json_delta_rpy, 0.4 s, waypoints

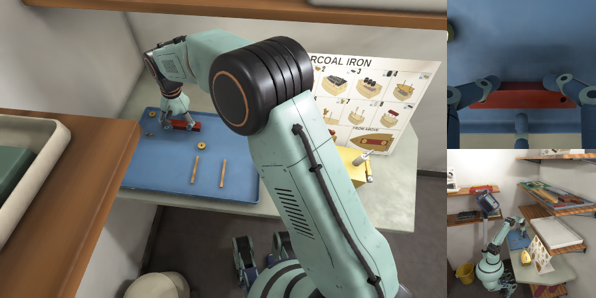R 512 307 35, 1 1 -100, 69 72 1, 60, tips 0 -38 146, 33 19 147, -32 19 147. Base. Head -7 59. Camera 48 202 597, 51 -6 -86, -11 -99 0

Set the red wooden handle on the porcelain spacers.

{"arm": {"position": {"x": 0.3, "y": 0.4, "z": -9.7}, "rotation": {"roll": 0.2, "pitch": -0.4, "yaw": -0.2}, "grip": 0.41, "thumb": {"thumb_x": 0.0, "thumb_y": 2.5, "thumb_z": 0.0}, "index": {"index_x": -2.5, "index_y": -1.5, "index_z": 0.0}, "middle": {"middle_x": 2.5, "middle_y": -1.5, "middle_z": 0.0}}, "base": {"forward": 0.1, "left": 0.3, "turn_left": 0.0}}
